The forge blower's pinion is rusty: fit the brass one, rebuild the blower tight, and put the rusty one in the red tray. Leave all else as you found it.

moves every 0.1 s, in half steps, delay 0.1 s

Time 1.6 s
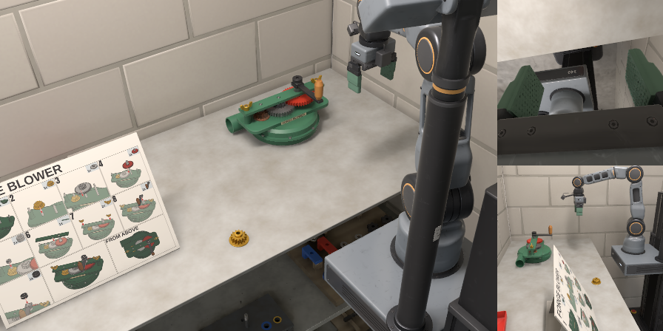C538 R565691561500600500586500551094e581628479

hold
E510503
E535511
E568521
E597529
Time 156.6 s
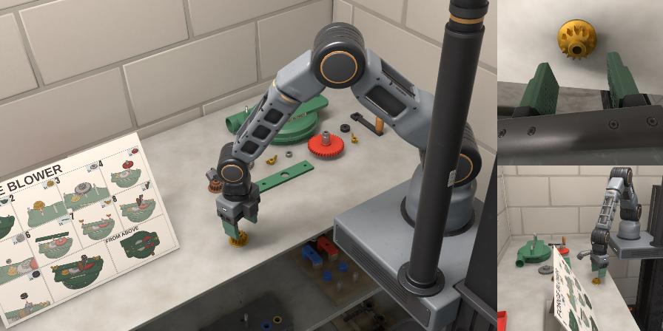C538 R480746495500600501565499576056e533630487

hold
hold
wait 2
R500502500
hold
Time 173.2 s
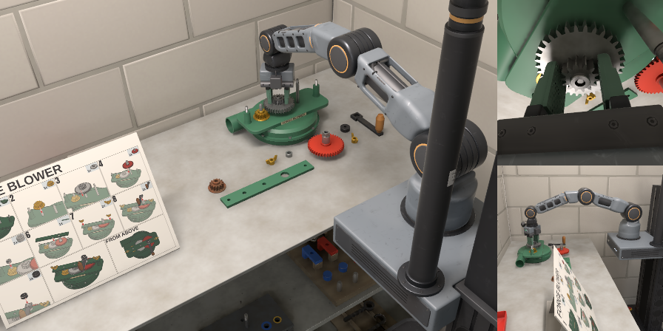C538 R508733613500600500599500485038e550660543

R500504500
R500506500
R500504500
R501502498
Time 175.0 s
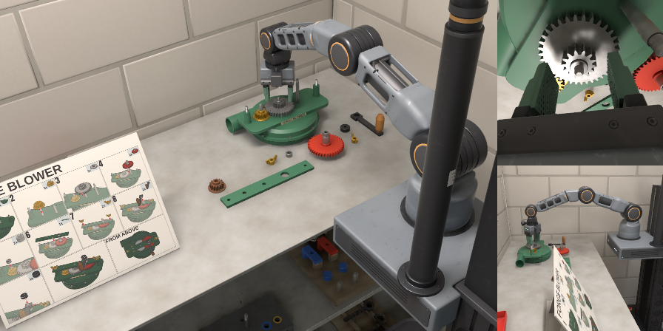C538 R510728611500600500599500489056e553650540

R570488425500464500500
R577506418498460499500
R575516417498460499500
R574524418498460499500
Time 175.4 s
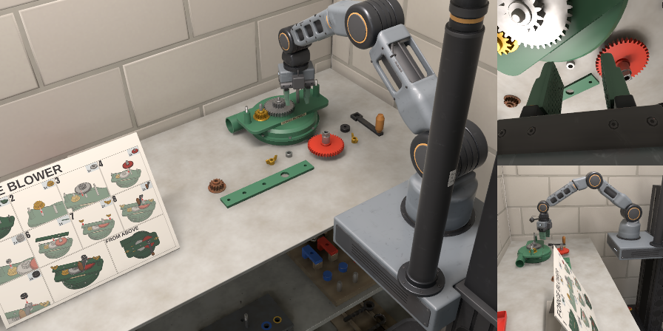C538 R525726595500600500599500516044e561631530

R576530419498460499500
R565532429498466499500
R547530449500476500500
R527522470500486500500
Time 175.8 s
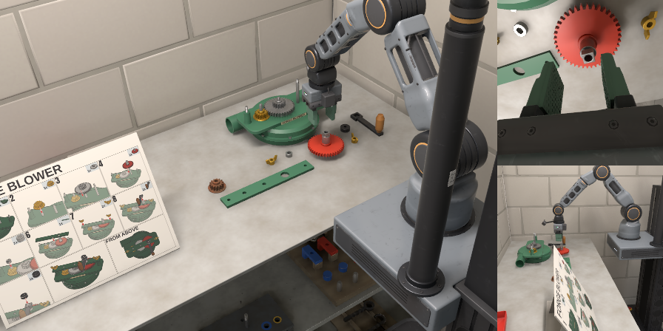C538 R540732579499600500591500541044e567624524

R512510488
hold
hold
hold
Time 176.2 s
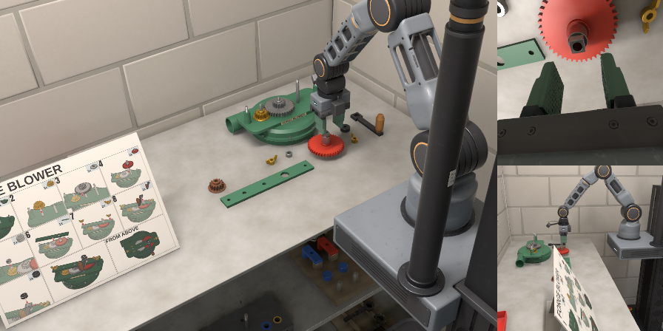C538 R542734577499600500589500545044e568623524

hold
R499502502
hold
hold
hold
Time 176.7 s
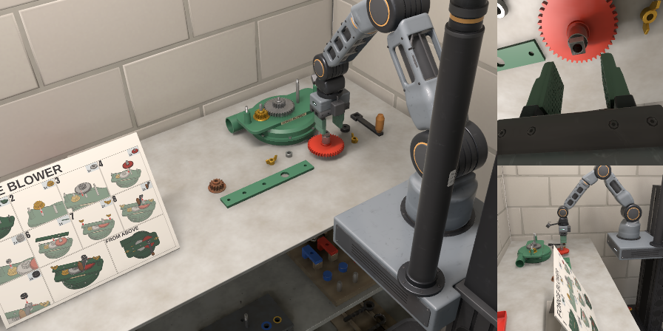C538 R542735577500600500589500545044e568624524

R493516512
R488534523
R490546520
R498546508
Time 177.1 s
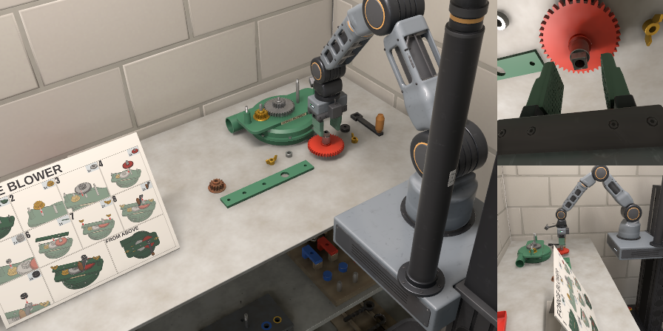C538 R540741580500600500589500545044e565628529

R500540500
R500532500
R500518500
hold
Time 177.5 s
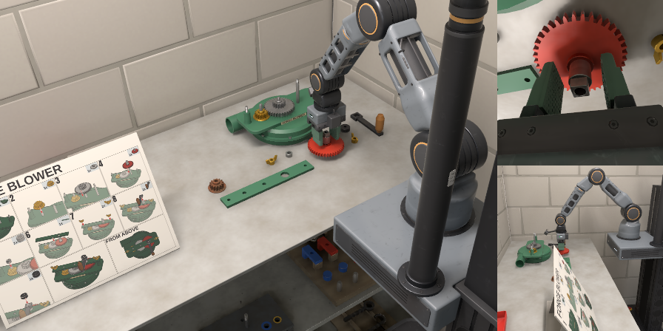C538 R540748580500600500589500545044e564632532

hold
R500500500500500500460
R500500500500500500460
R500500500500500500460
R500500500500500500460
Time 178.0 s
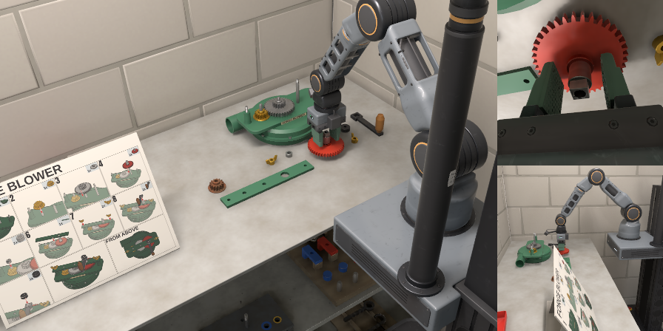C538 R540748580500600500589500545037e564632532

R500500500500500500467
hold
hold
hold
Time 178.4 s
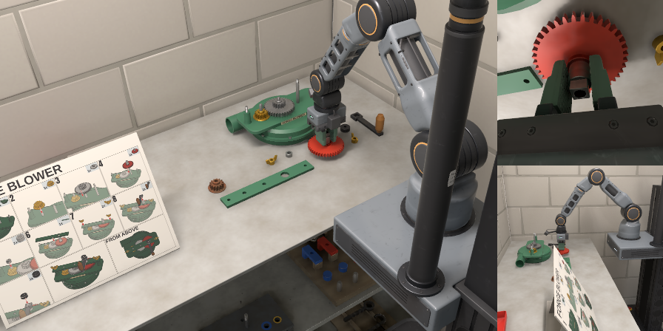C538 R540748580500600500589500545023e564632532

R499480502
R497456505
R491428523
R485408537501498498500
R477404554
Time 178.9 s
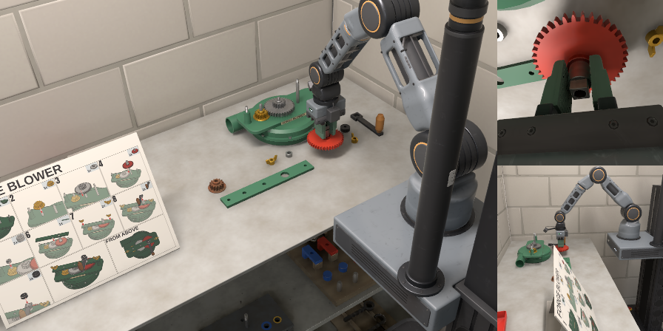C538 R539738583500600500589500545023e565628528

R475412562500498500500
R473420570
R469426575502498501500
R467430578502496501500
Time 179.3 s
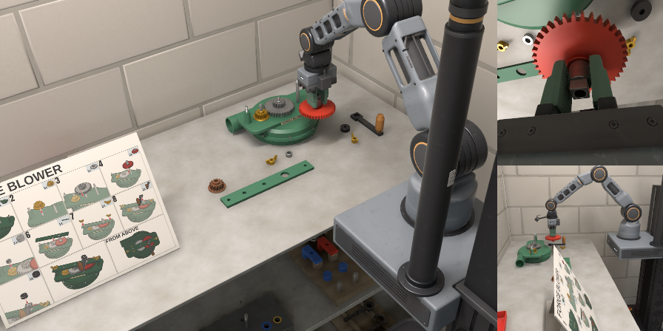C538 R533720597500600499589500546023e565630531

R466434580
R467444583502498501500
R466456580502498501500
R474478564
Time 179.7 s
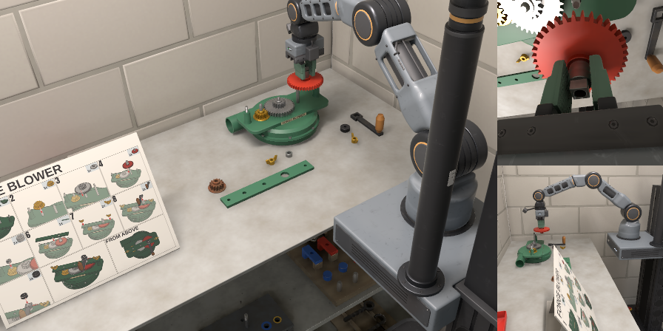C538 R526708614500600499588500548023e561644540

R483498541502498501500
R492502521
hold
hold
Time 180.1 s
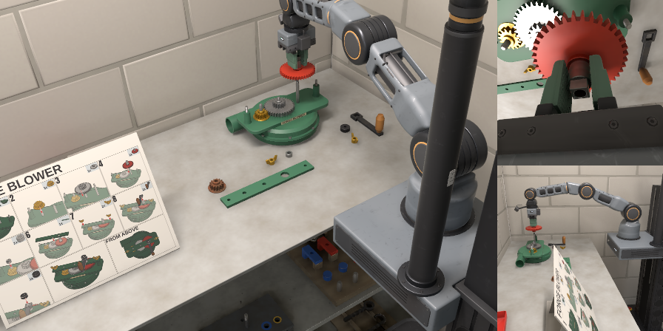C538 R523708622500600499587500549023e559654545

hold
hold
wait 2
R499494497
hold
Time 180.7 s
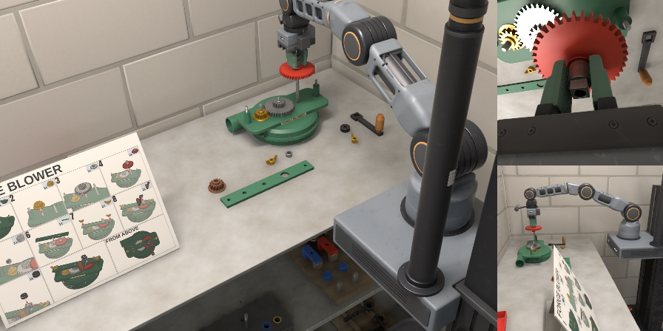C538 R523708622500600500587500549023e559653545

R501494498
hold
hold
R499500497502500497500
R499504497504500493500
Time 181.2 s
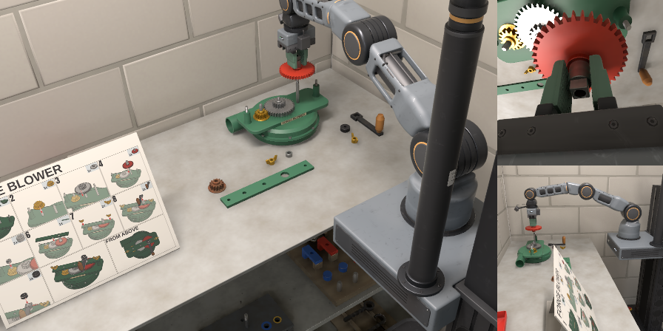C538 R523708622500600500587500549023e558653545

R498508496505500491500
R495508497505500491500
R496510495505500491500
R496510495504500493500
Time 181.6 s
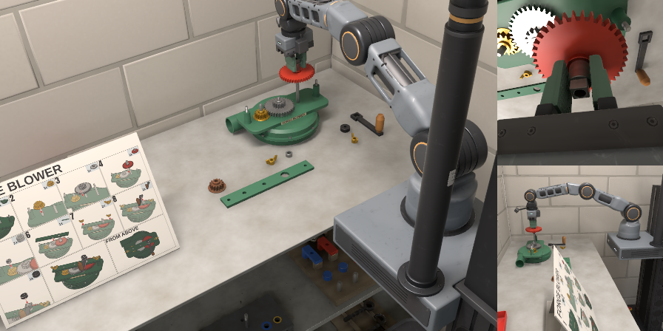C538 R522711621506600503587493549023e556653544

R498504496
R498502499
hold
R499498502
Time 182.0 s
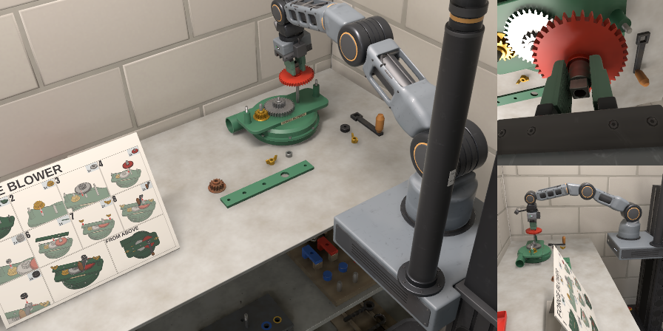C538 R522713621509599505587490549023e556653544

R499496502498500503500
R502498501499500506500
R504500500498500508500
R504500500495500509500
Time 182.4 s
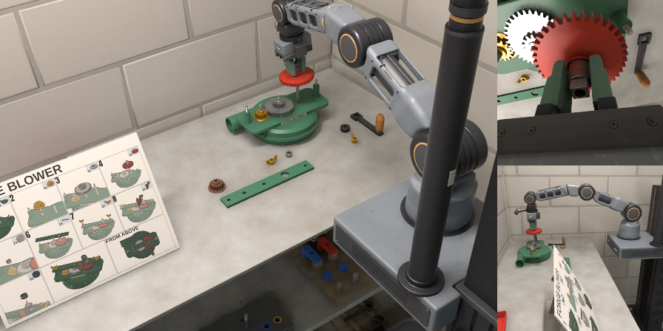C538 R522713621506600504587493549023e557653544

R503498502495500509500
R503500502496500507500
R503498499497500505500
hold
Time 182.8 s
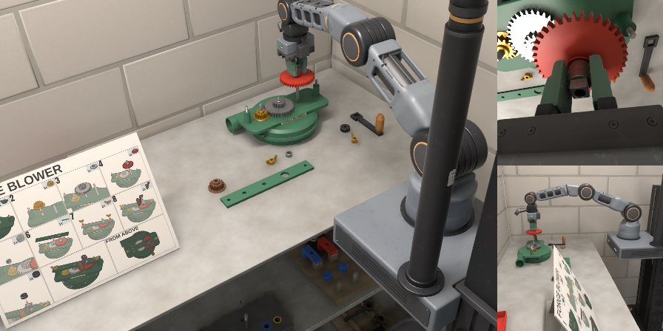C538 R523714622501600500587499549023e558654545

hold
hold
R500512500
R500530500
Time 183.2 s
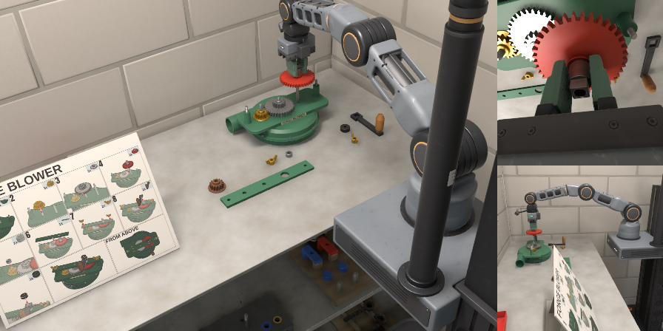C538 R523715622500600500587500549023e558655545

R501540498
R500536500
R500528500
R500520500
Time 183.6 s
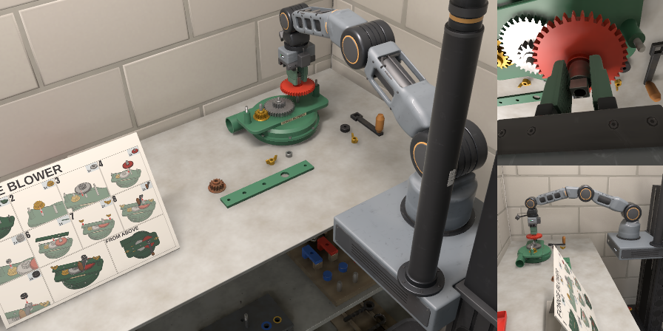C538 R523724622500600500587500549023e558657546

R498508499
hold
hold
R500496500
R500500500
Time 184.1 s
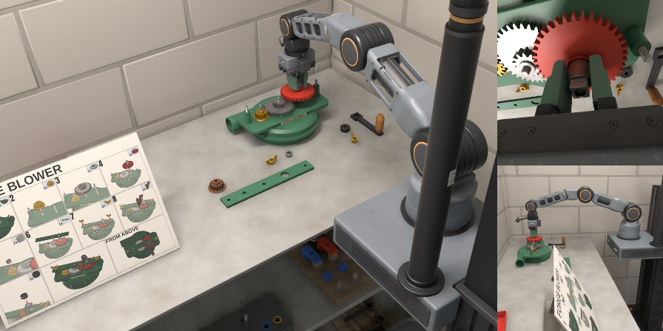C538 R523726622500600500587500549023e558658547

R500504500
R500504500
R500504500
R500504500
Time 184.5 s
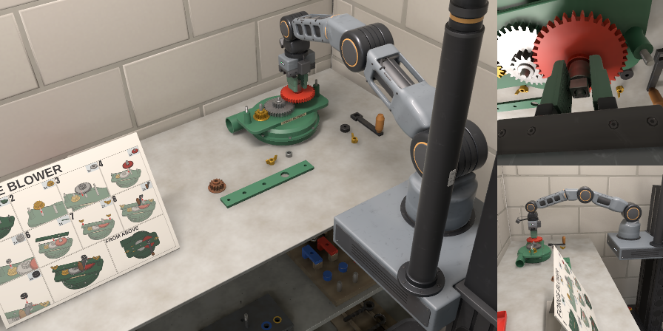C538 R523728622500600500587500549023e558658547

R500508500
R500506500
R500504500
R500500500
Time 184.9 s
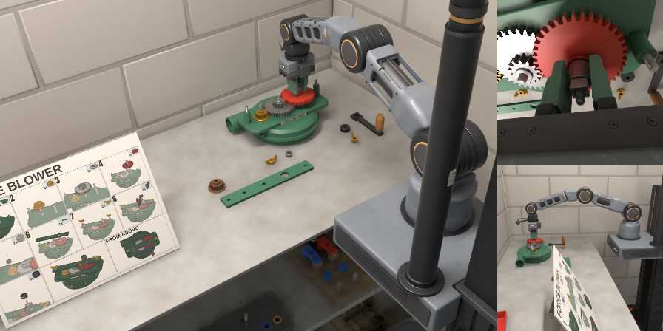C538 R523730622500600500587500549023e558659547

hold
hold
R500500500500500500521
hold
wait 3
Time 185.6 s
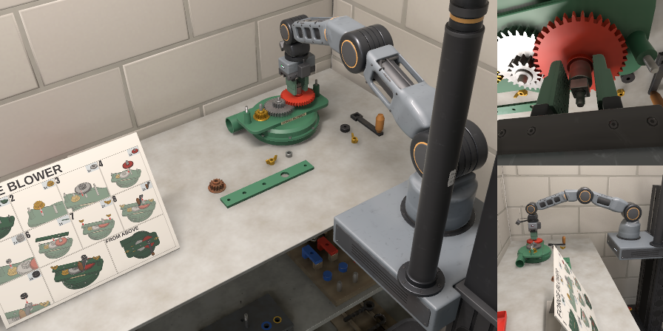C538 R523730622500600500587500549038e557659547

hold
hold
hold
R500488500
R500466500
